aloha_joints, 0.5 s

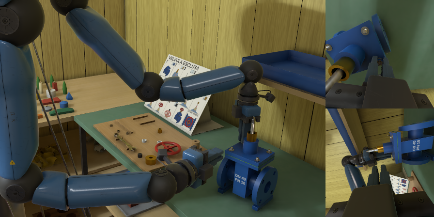R joints -7 -10 102 88 -40 2, 521 -16 1001, 68 73 0, 0 0 -100, 7. L joints -3 36 72 2 -107 -162, 638 175 961, 1 -4 -100, -24 97 -4, 12. Torso joints 730. Base. Camera 373 -938 1497, 0 93 -37, 100 1 2
[-0.056, 0.629, 1.254, 0.040, -1.872, -2.832, 0.13, -0.125, -0.177, 1.773, 1.543, -0.698, 0.033, 0.07, 0.730, 0.000, 0.000, 0.000]

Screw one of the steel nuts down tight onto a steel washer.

[-0.059, 0.629, 1.255, 0.038, -1.873, -2.707, 0.29, -0.125, -0.177, 1.773, 1.543, -0.698, 0.033, 0.09, 0.730, 0.000, 0.000, 0.000]
